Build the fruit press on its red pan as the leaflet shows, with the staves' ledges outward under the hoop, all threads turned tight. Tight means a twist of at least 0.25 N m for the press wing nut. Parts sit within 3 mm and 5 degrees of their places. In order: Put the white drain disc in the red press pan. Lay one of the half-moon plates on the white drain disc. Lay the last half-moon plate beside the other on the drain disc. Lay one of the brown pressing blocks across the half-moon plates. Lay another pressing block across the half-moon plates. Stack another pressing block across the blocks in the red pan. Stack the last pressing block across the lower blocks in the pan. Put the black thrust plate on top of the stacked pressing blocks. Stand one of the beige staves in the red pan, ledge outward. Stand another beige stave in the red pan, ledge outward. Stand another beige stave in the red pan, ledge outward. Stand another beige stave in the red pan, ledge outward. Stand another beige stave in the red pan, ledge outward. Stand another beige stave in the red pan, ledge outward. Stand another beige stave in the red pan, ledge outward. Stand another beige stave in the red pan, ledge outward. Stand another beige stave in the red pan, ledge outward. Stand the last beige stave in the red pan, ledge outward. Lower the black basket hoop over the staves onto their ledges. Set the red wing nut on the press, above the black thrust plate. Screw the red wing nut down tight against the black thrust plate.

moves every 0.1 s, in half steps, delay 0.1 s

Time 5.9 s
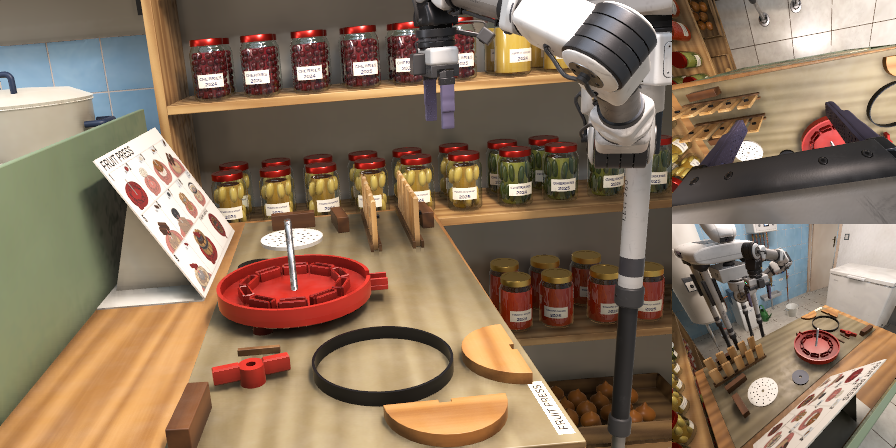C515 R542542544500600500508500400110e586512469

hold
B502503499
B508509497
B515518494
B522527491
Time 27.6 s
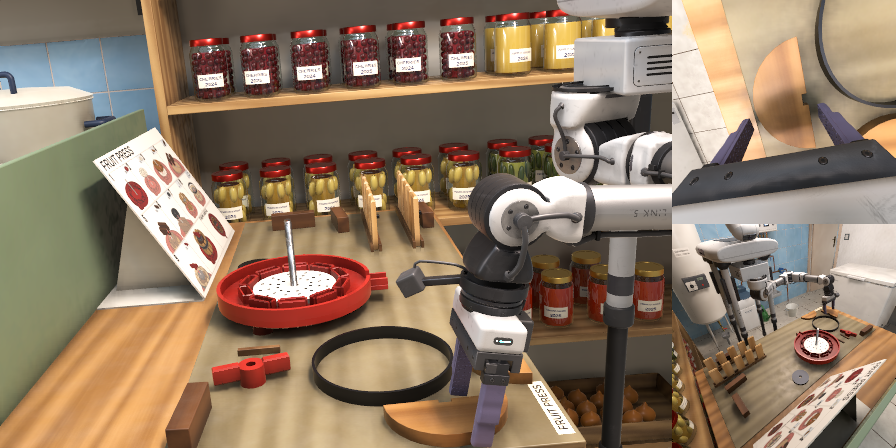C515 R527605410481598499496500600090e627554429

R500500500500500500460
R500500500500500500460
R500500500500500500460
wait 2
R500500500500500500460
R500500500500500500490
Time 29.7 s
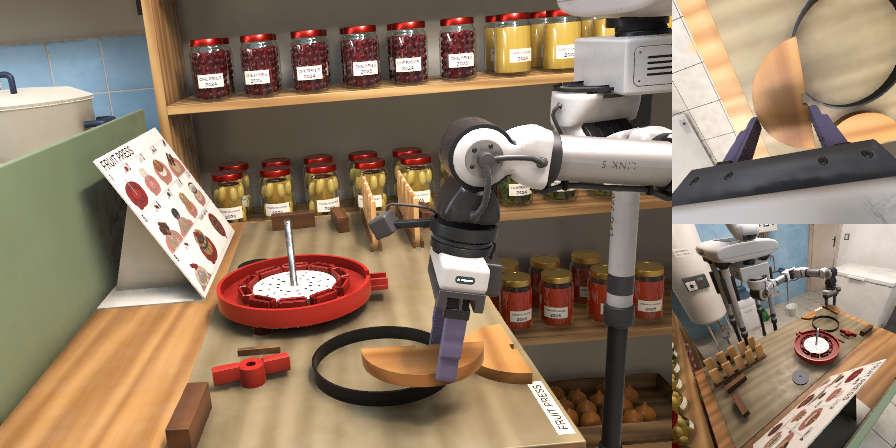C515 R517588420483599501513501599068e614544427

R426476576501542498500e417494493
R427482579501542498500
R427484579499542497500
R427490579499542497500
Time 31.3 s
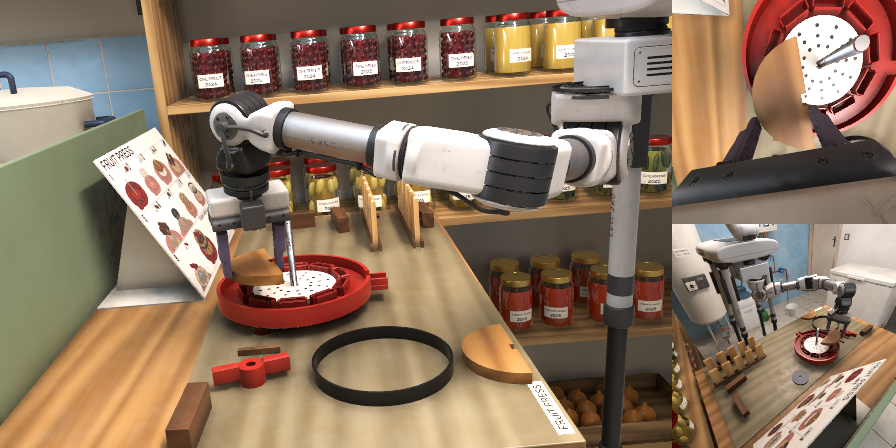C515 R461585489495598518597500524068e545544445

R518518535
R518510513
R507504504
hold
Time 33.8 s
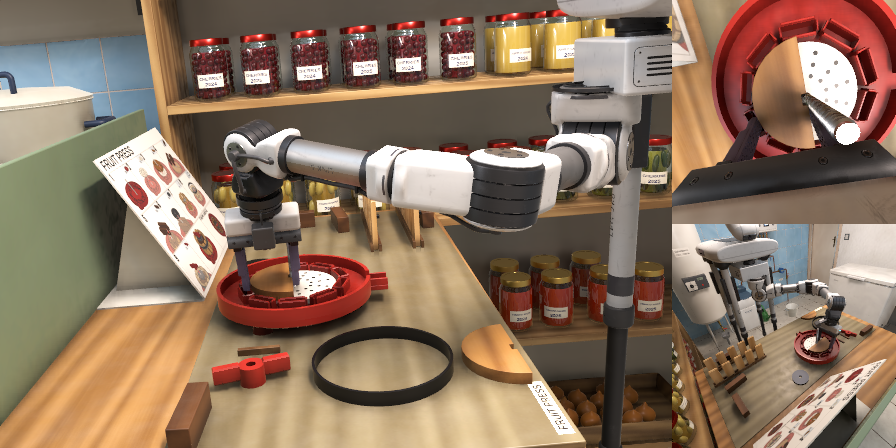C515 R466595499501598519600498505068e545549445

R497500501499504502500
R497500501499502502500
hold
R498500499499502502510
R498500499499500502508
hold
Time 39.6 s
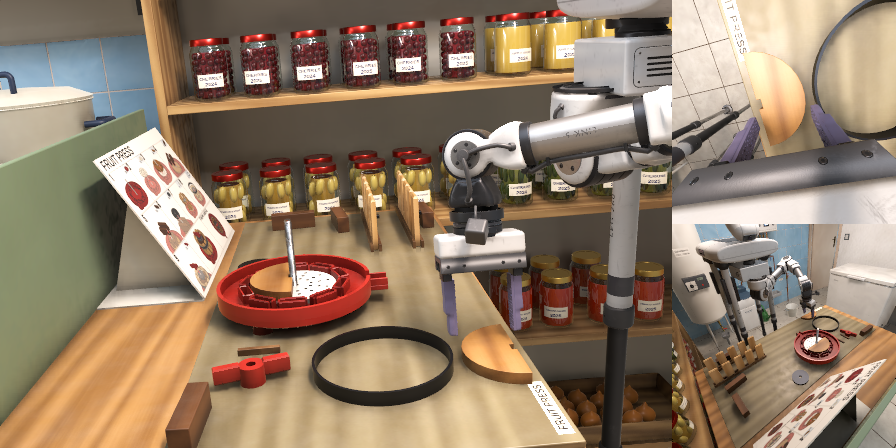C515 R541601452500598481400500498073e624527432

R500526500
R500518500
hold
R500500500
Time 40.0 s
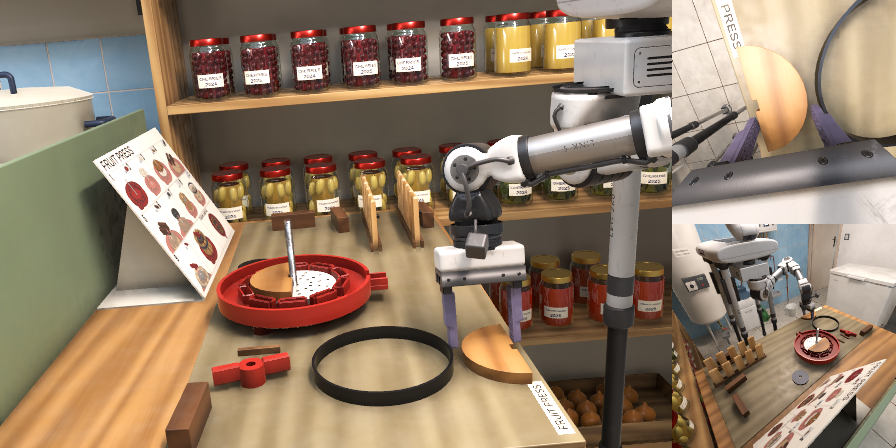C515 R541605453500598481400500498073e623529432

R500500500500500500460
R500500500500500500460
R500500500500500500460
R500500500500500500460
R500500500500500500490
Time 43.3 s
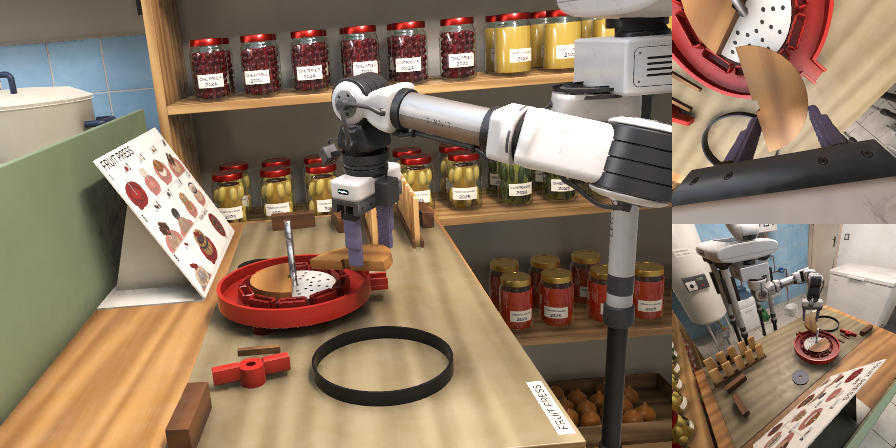C515 R504582487500599510573493568066e574544430

R455506533508574510500
R456510532510570511500
R462514526507562511500
R466516521505550510500
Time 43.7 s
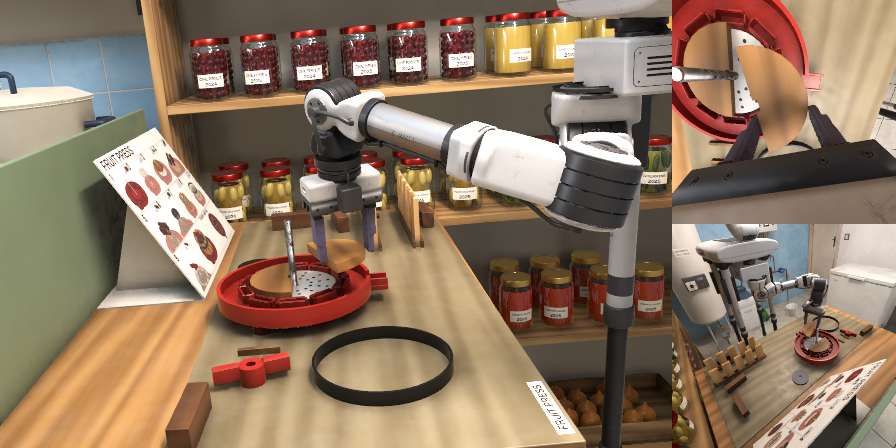C515 R495584494500599517598496521066e564550433

R467522515503530507500
R469526509502512504500
R481518504
hold
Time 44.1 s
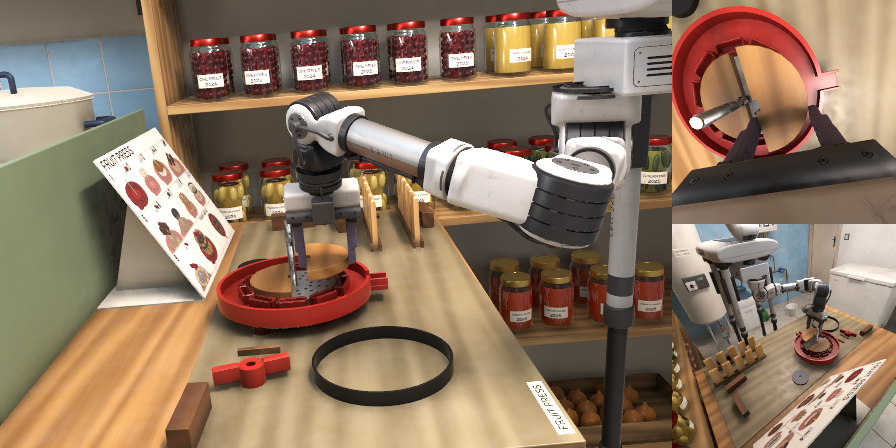C515 R488589497500598519600500502066e560553435

R500500500
hold
hold
hold
hold
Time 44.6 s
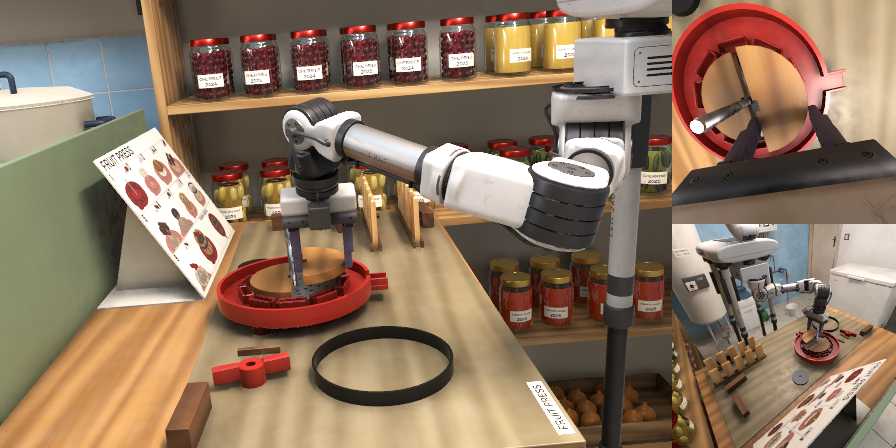C515 R488589497499598519600500503066e560553435

hold
R488504504499502502500
R478510505498504503500
R480512506500502504500
R487512501500500504500
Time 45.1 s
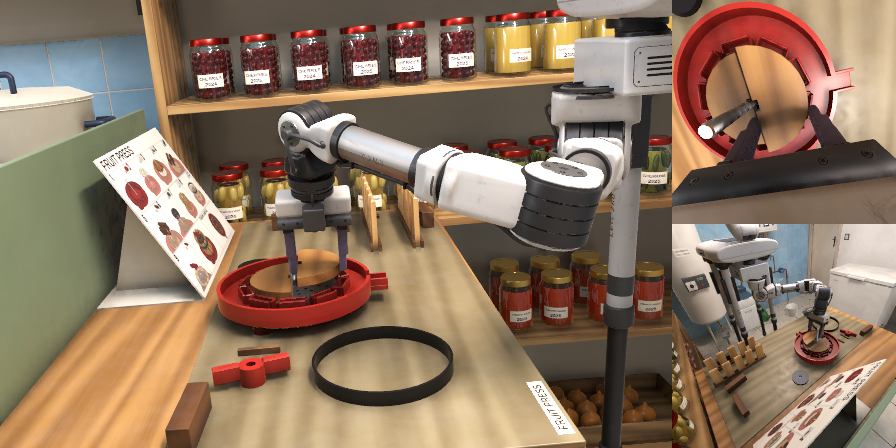C515 R485591498498598518600502501066e558554436

R491512499500500504500
R494512499501500506500
R497510501500500507500
R500510500500500507500
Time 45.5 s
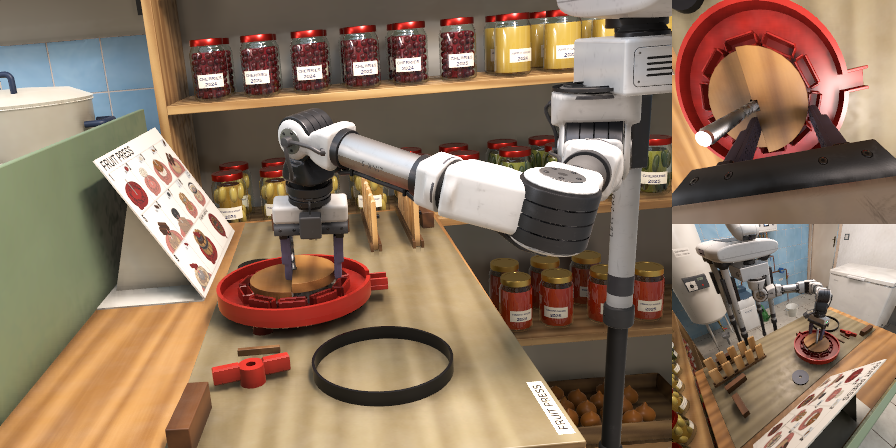C515 R483593498494598518600506501066e559556435

R502508501500500507500
R503504499
R504502500
hold
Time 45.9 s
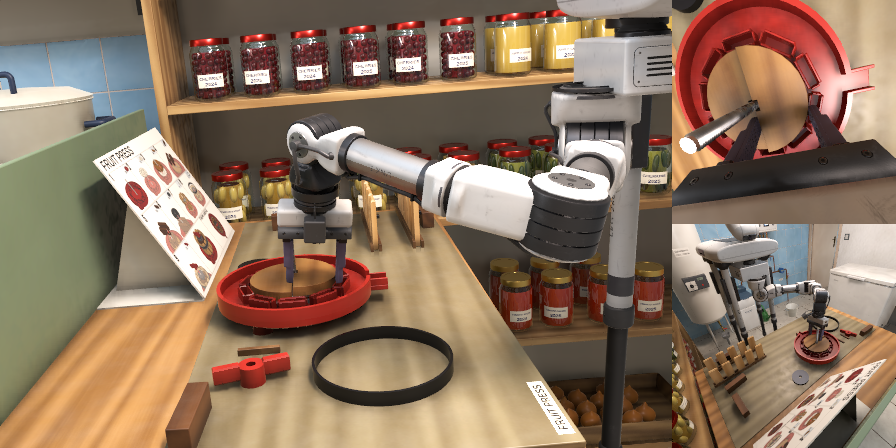C515 R484594498490598518600510501066e560557435

R503500499
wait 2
R503500499500500500510
R503500499500500500509
hold
R501500498
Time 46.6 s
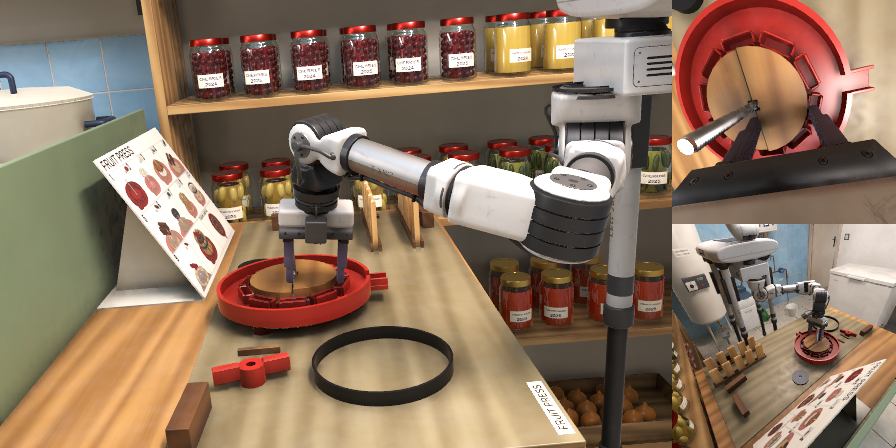C515 R484594498490598518599510501076e561557434

hold
hold
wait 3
R497478489
R495458471498500499471
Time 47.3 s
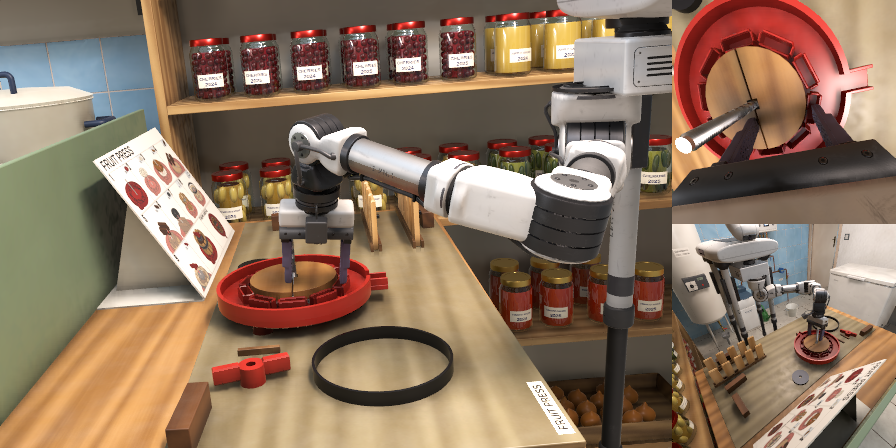C515 R484594498490598518600510501075e561556434

R482458439497500498500
R468474412495502497500
R457486395493502496500
R452492392490502496500
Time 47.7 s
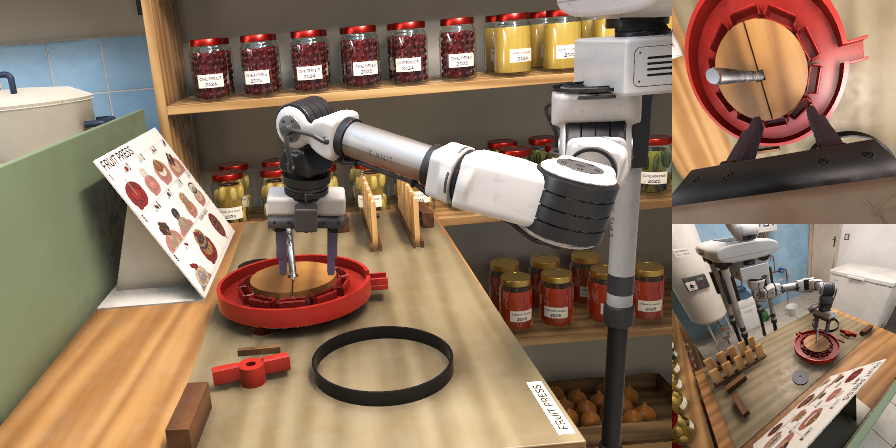C515 R479587483492598516600508500047e562551434

R449498393490502496500
R448502394490502496500
R445506392490502496500
R445508392490504496500
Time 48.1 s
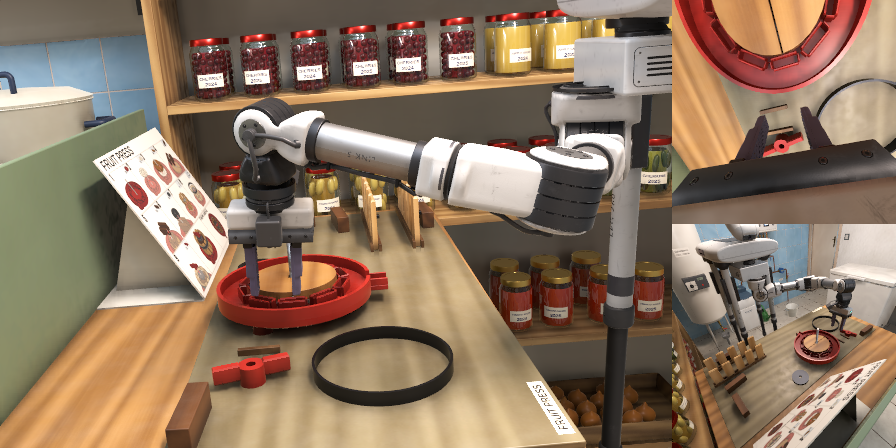C515 R469586461496599510600505498046e557548437

R444510394490504496500
R443516396489502498500
R443520398489502498500
R446524405490502496500
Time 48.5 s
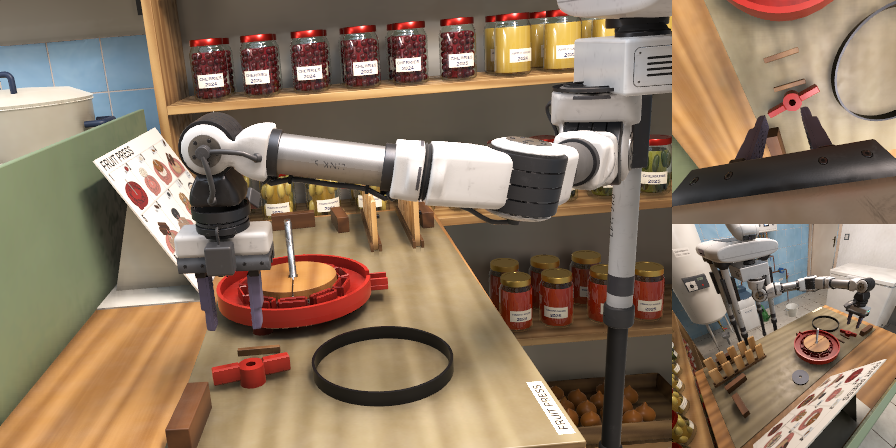C515 R457589439499600504600501496046e545545445

R459528427
R470528453
R485520474
hold
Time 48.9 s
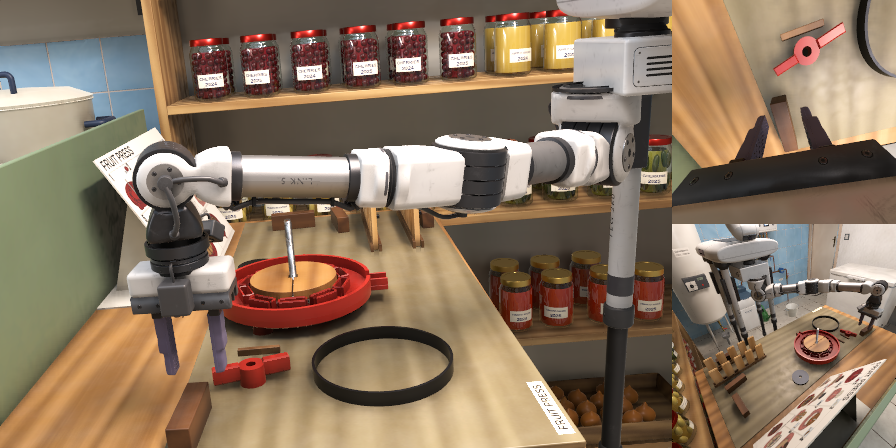C515 R450594425501600501600499495046e534546455

hold
R497500501497500501500
hold
hold
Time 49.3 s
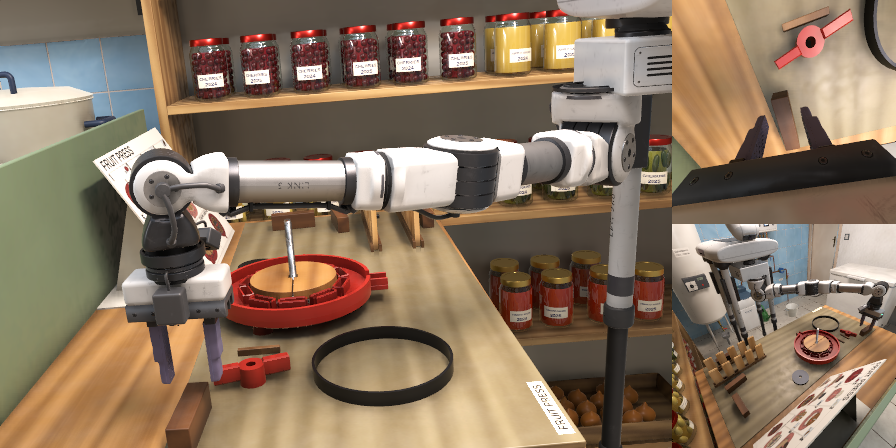C515 R450594425500600500600500495046e534546455

hold
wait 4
R501514498
R501528498
R501536498
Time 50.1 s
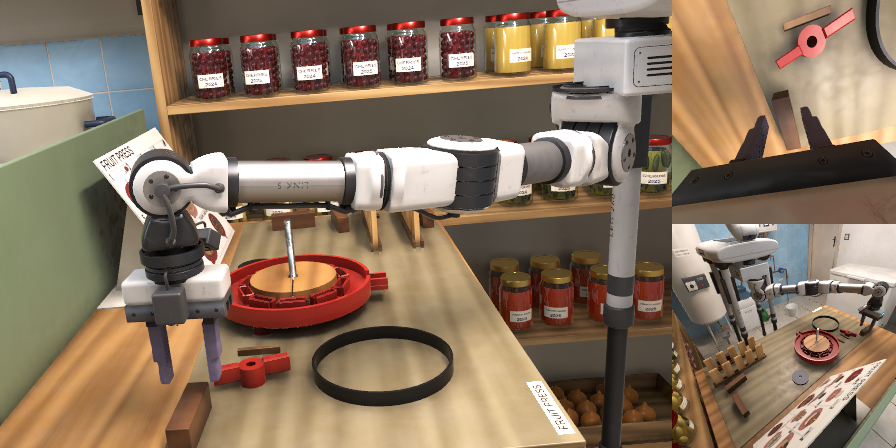C515 R450596425500600500600500495046e535547454

R500530500
R500518500
hold
hold
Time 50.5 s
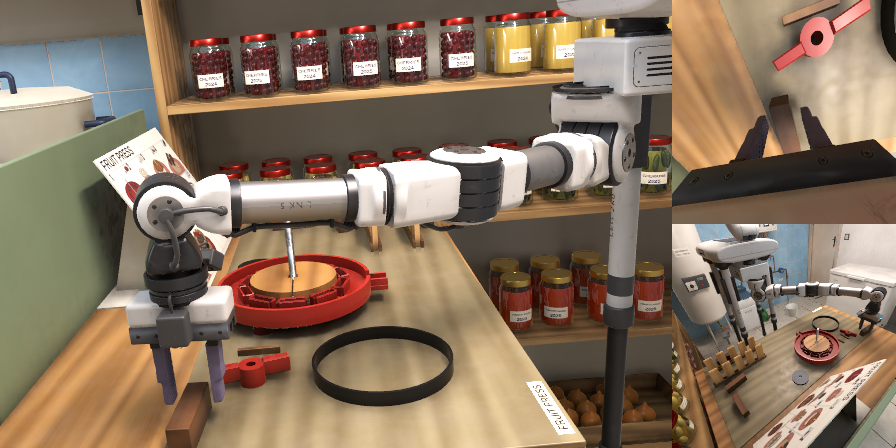C515 R450601425500600500600500495046e535549454

R500500500500500500460
R500500500500500500460
R500500500500500500460
hold
R500500500500500500463
hold
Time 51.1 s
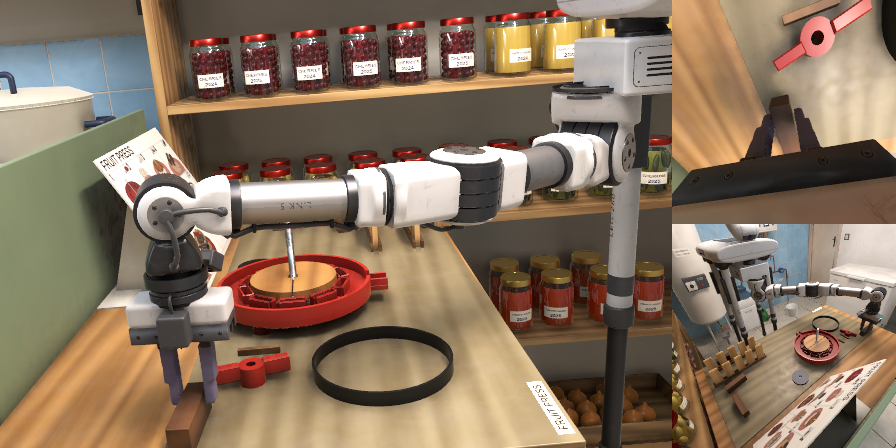C515 R450601425500600500600500495026e535549454

hold
hold
R502474501
R503446507500496500500
R511434528500482500500
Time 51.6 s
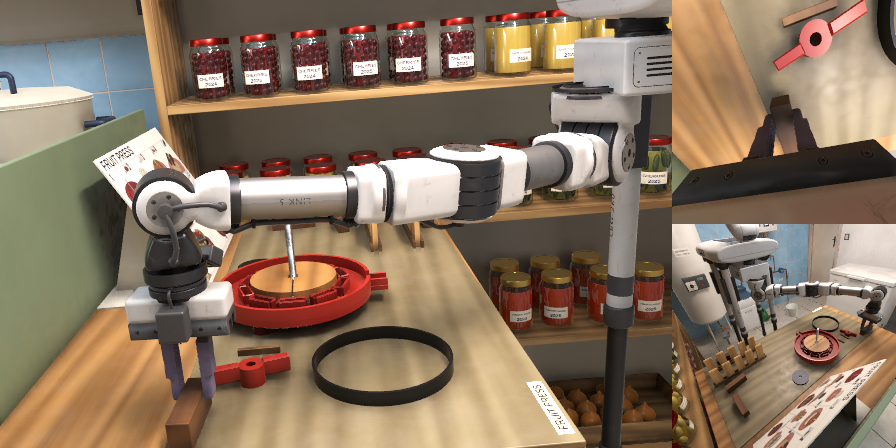C515 R450596425500600500600500496025e535547454

R520442551500464500500
R528452572500446500500
R533460587503434499500e544496464
R536470601503428499500
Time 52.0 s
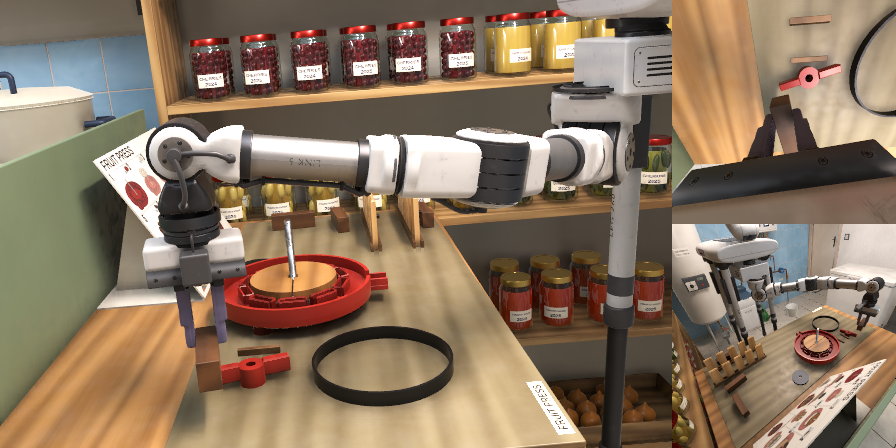C515 R455586439500600499595500531025e544543446

R536476605501426498500
R536480608501426498500e526474485
R536486608501424498500e520470491
R535492609501424498500e508478498
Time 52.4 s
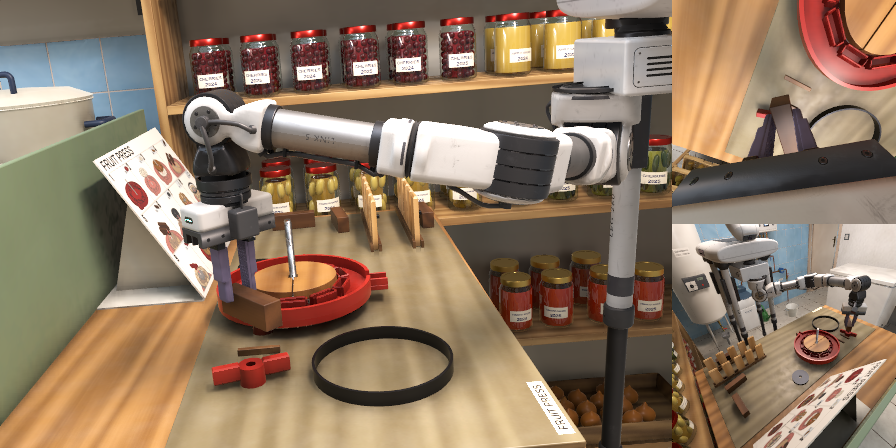C515 R462581461500600499566501575025e550539442

R531496609501426498500
R527500607501428498500
R523502602500432500500
R517506589500442500500
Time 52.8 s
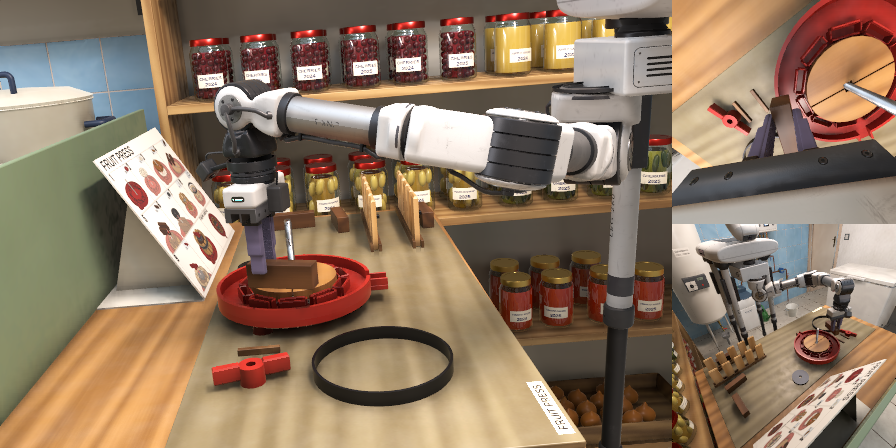C515 R468581483500600499520501598025e549537444

R511510573502454501500
R501514559503474499500
R496516547501490498500
R497510527
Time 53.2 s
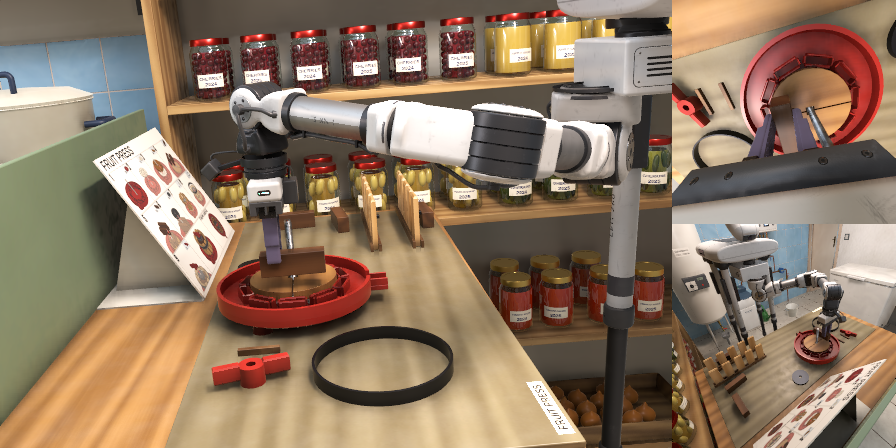C515 R469584496501600500498500600025e544536447

R499504509
hold
hold
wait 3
R497508505
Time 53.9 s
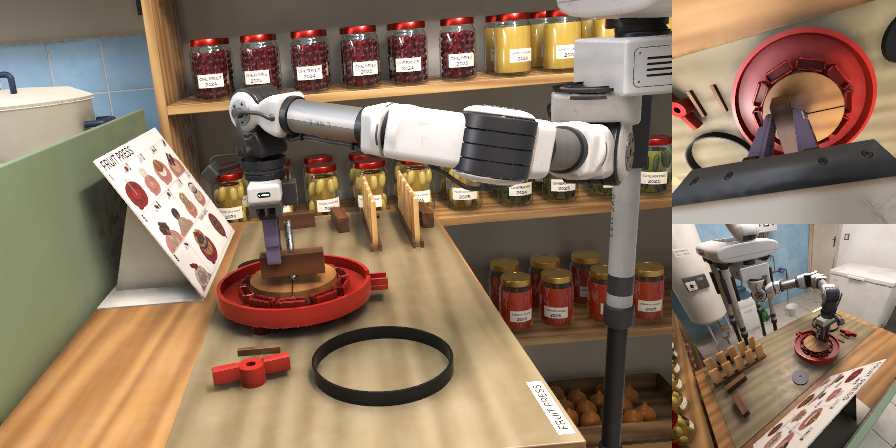C515 R469584497501600500498500600025e544537448

R495518508501500503500
R496522507
R498520503
hold
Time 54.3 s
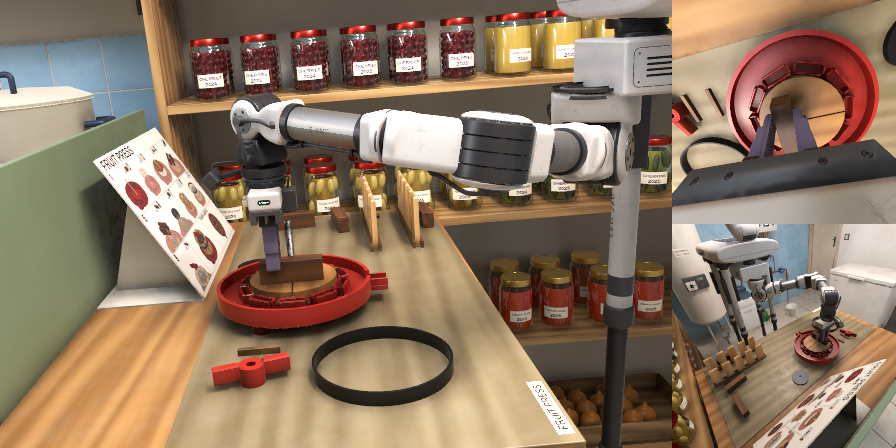C515 R468588498499600500498500600025e543538447

R500506500
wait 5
R500506500498500499510
R500506500498500499509
hold
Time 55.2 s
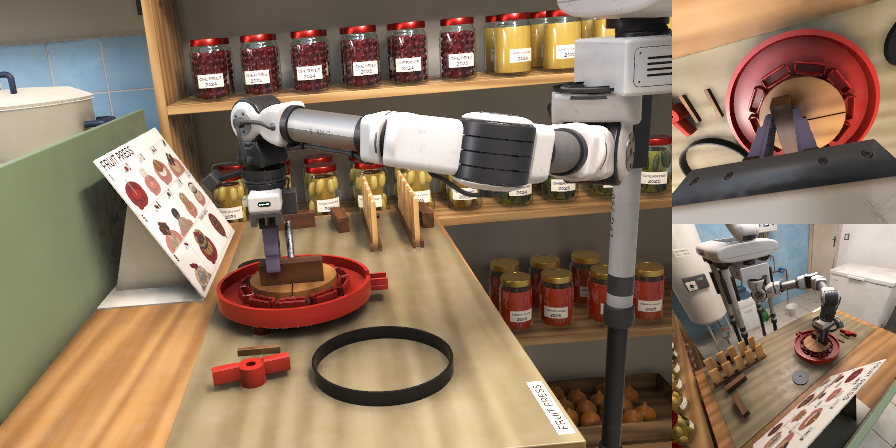C515 R468588498499600500498500600026e543538448

hold
hold
hold
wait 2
R500474504
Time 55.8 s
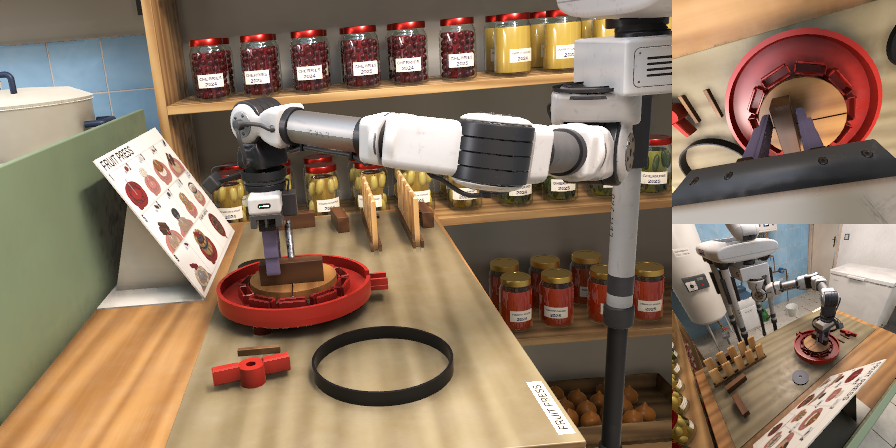C515 R468589498500600500498500600034e543539448

R499450516500502500540
R500452549500510500540
R500474587500520500540
R499490610500532500540
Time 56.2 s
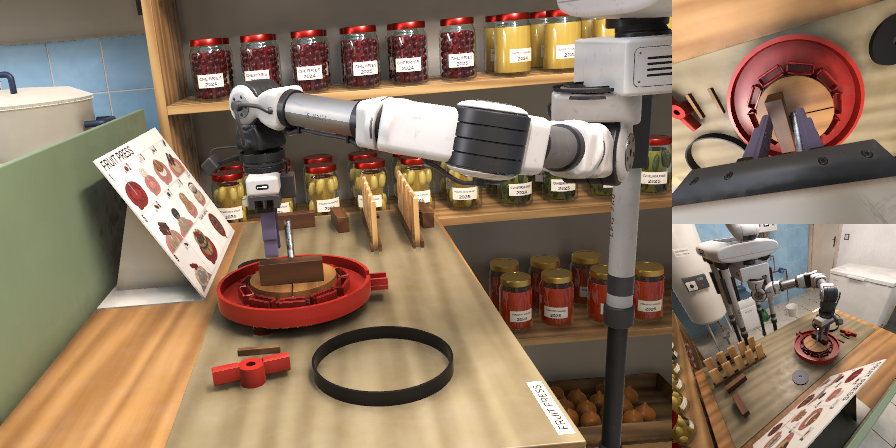C515 R468581505500600500503500600037e539534453

R499500615500540500540
R500504616500546500540
R499506618500546500537
R499508618500546500500
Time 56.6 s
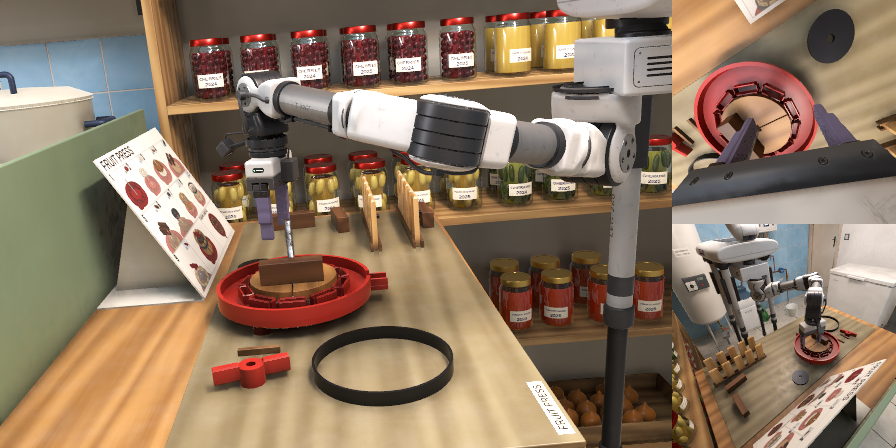C515 R468580530500600499532501595094e528534466

R498508617502544501500
R499510615502544501500e454514580
R499512615500546500500e457514587
R499512618500546500500e462514590
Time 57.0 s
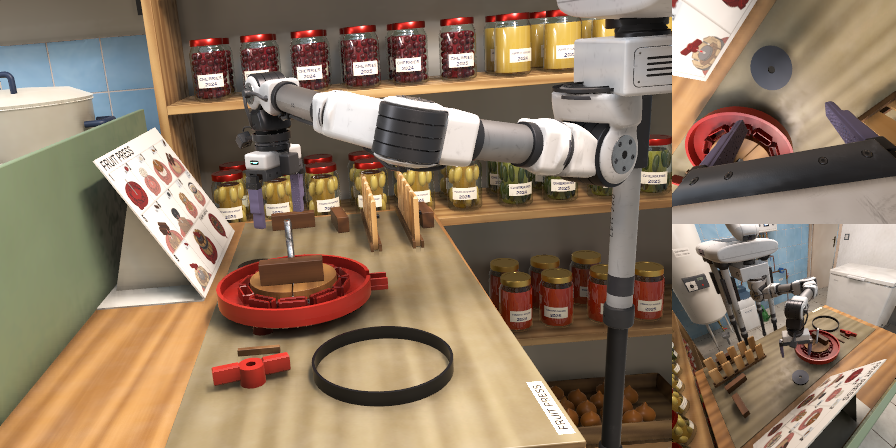C515 R468582554500600500561500579110e518536483

R499512618500544500500
R499512618502544501500
R498514617502546501500
R499516615502546501500
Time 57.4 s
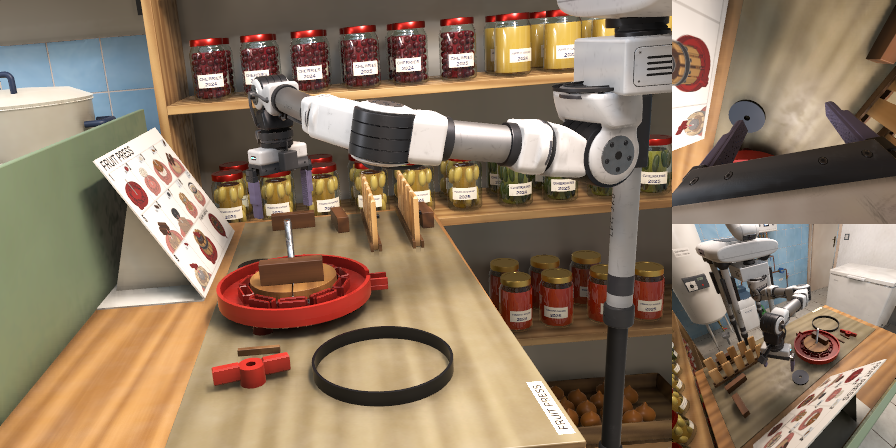C515 R468585579500600500583500555110e513538504

R499516615500544500500
R499518615500544500500
R499520615502544501500
R497522609502538501500
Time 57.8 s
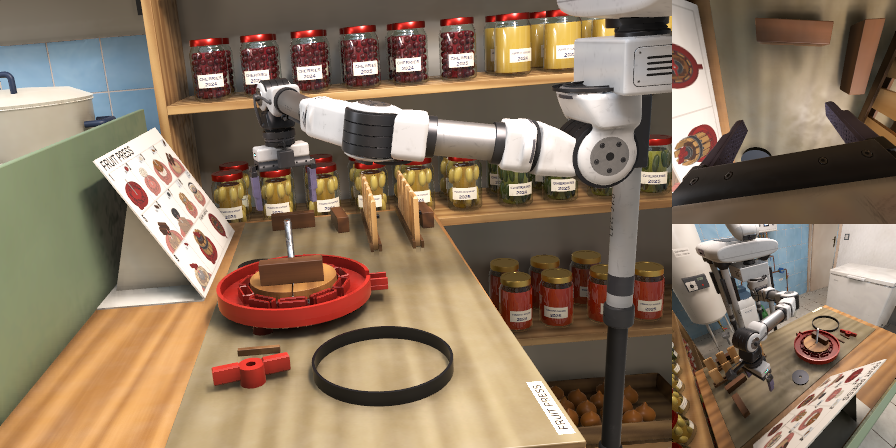C515 R468589603500600499597500525110e512541528

R498524600502528501500
R500524578502516501500
R499524554
R496516526
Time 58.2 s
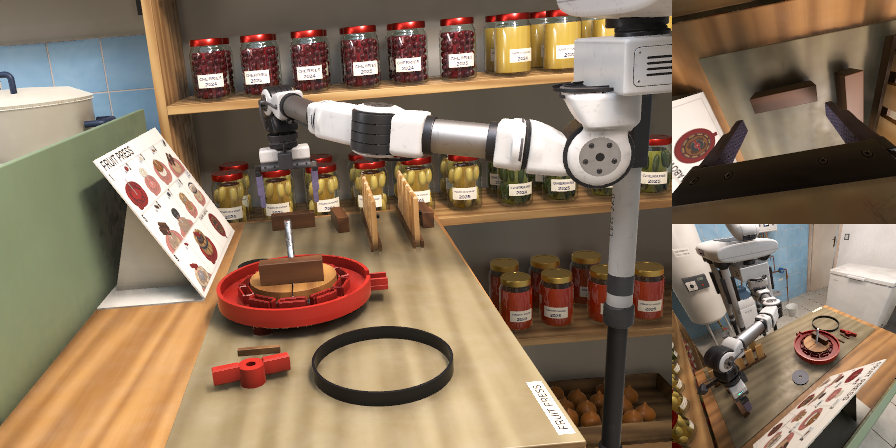C515 R468594622500600500600500507110e517544548

R497506508
hold
hold
hold
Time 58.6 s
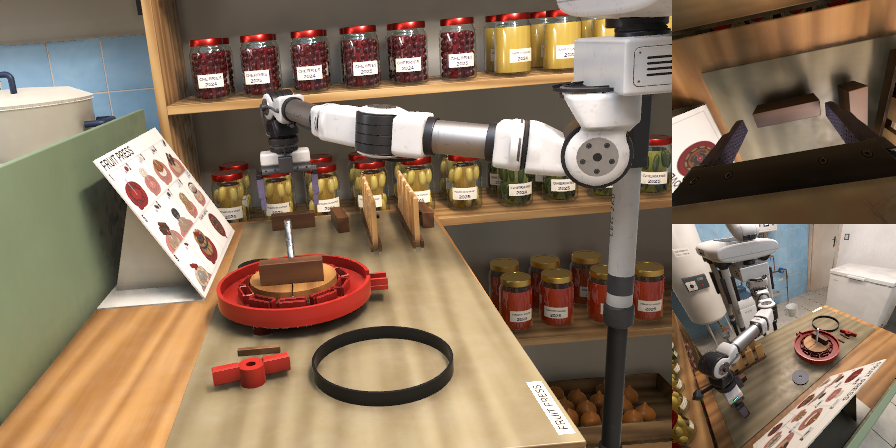C515 R467595624500600500600500507110e517544549

hold
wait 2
R504514498
R506528494
R503534495
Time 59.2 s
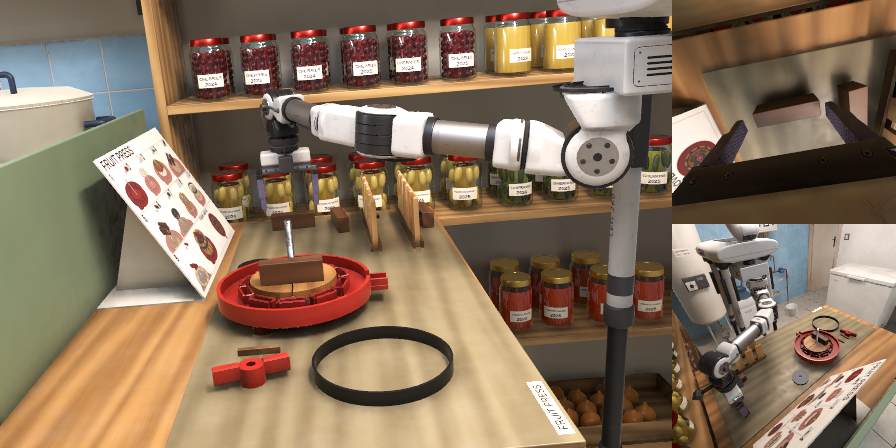C515 R468597624500600500600500507110e517545547

R501530498
R503520499
hold
hold
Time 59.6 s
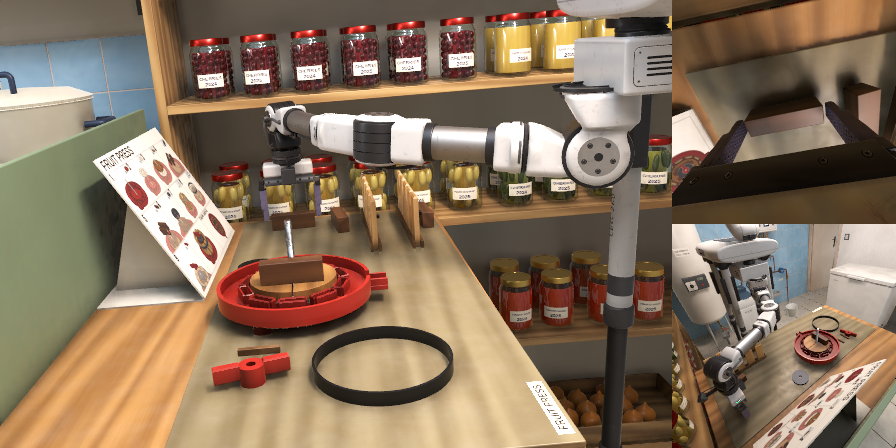C515 R469602623500600500600500507110e516547546

R498500499500500500460
R497500501500500500460
R499500502500500500460
hold
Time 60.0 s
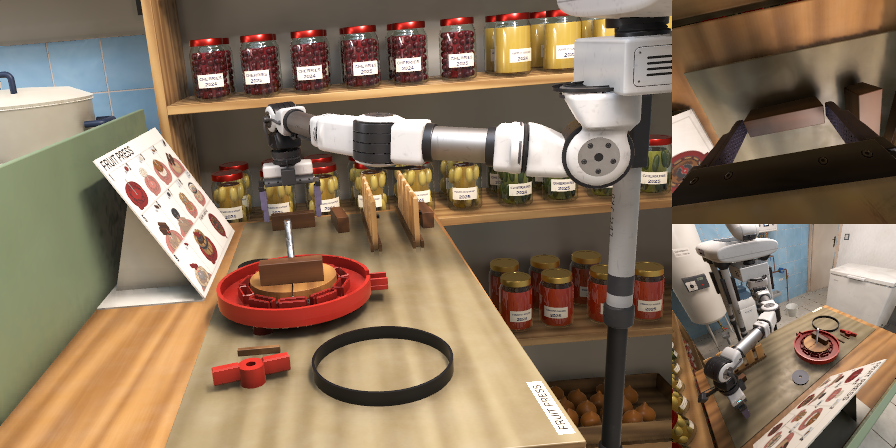C515 R468602623500600500600500507106e516547547

R500500500500500500460
R500500500500500500490
R500500500500500500490
R500500500500500500490
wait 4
R501474491
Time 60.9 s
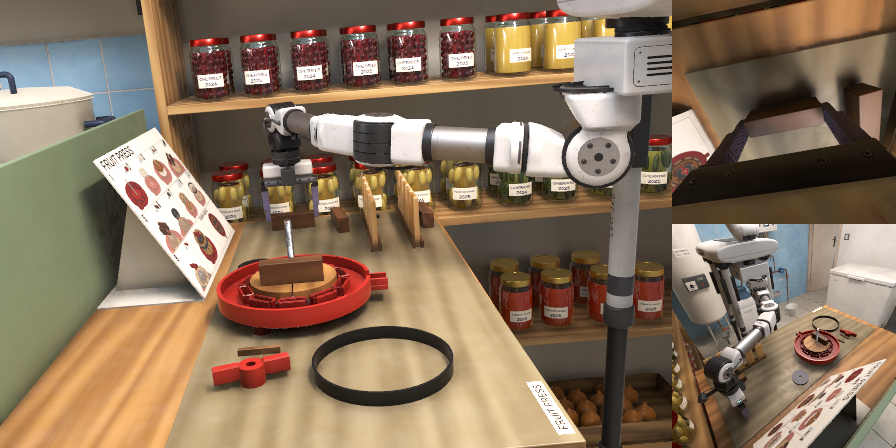C515 R468602623500600500600500508099e516547547

R502450478
R504444446500502500500
R507458414
R506468393
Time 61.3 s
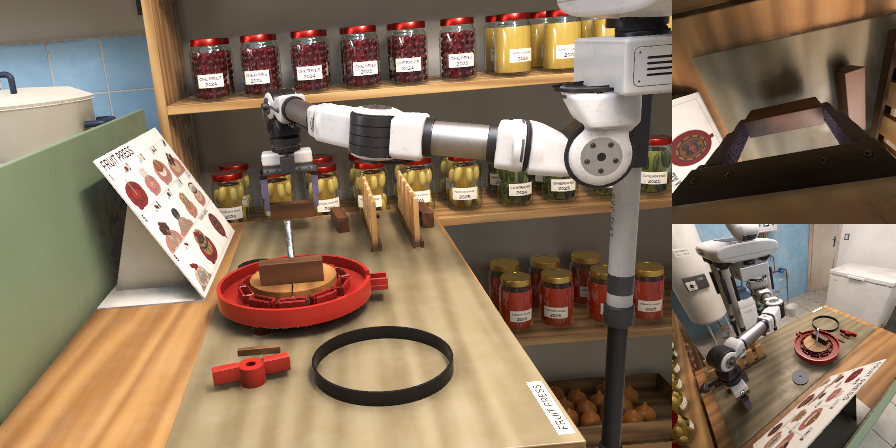C515 R469592613500600500600500506099e513542534

R507474387
R507478387498502499500
R507482387
R507484387
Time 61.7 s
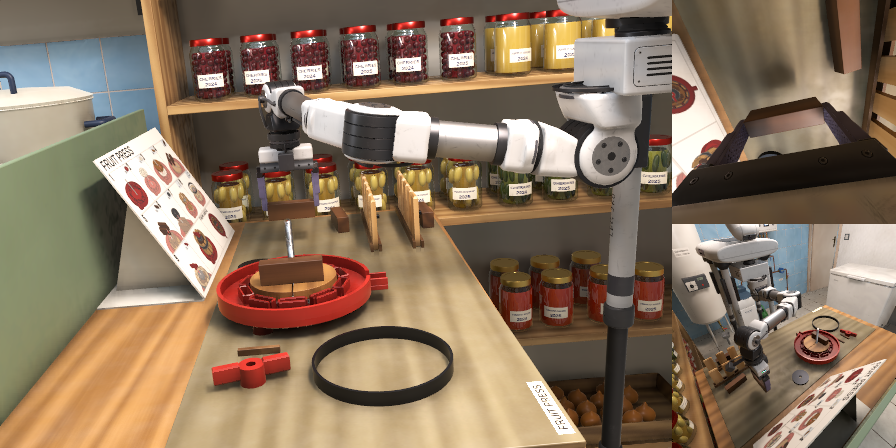C515 R470588590499600500600501506099e512539510

R507484387
R507486387500502500500e521500400
R507488387e527502401
R507490387498502499500e532504404
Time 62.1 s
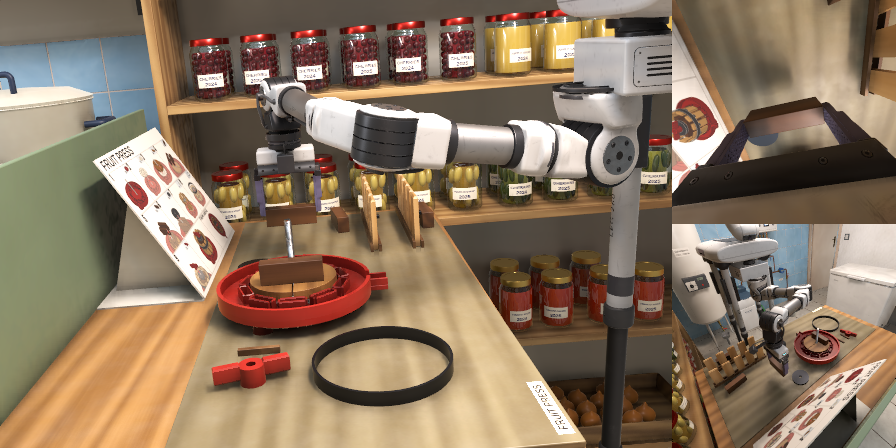C515 R472585566499600500600501505099e516539488

R507488387
R506490388
R506494388500502500500
R507496387
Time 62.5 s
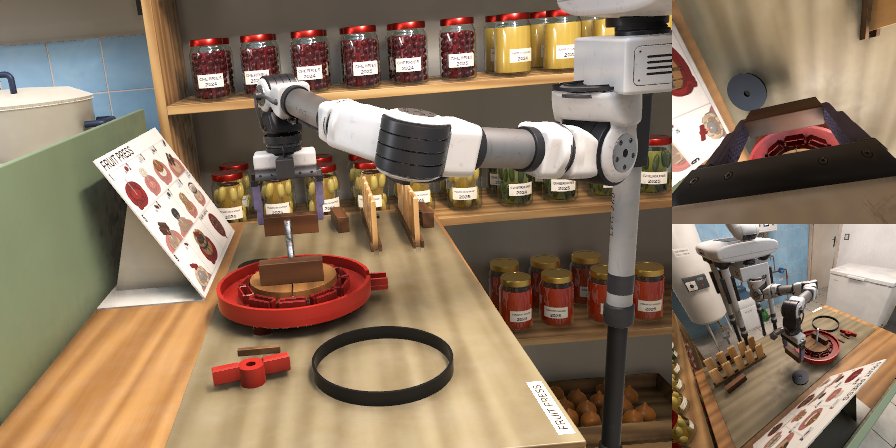C515 R473583542499600500600501504099e525539469

R507498387
R505502390
R504506399
R503510419498502499500
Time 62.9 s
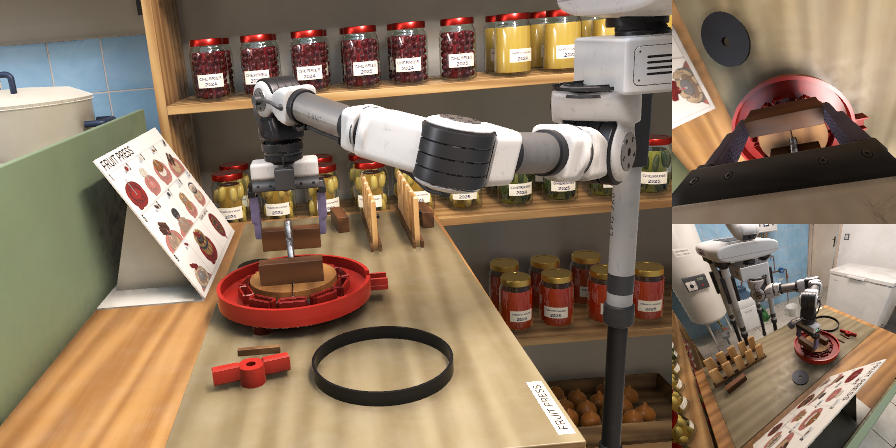C515 R474583519499600500600501503099e536540454

R502510444
R501508472
hold
R500500500
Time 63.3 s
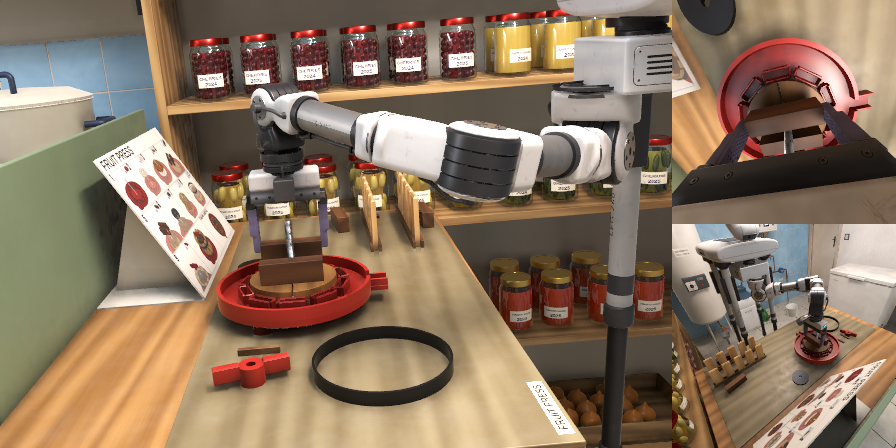C515 R475585512500600500600500502099e540541450

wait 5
R500510496
R501520491
R500524493
R499520497
